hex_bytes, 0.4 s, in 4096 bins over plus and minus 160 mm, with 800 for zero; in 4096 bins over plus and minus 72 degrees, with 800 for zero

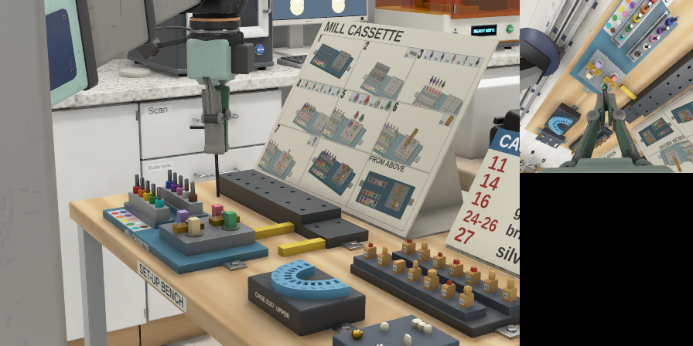R -57 246 1095, 0 100 -1, 29 1 96, 3. Camera 390, 0 25 97, 100 1 0

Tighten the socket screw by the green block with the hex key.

7C183183680180F2A4FFF
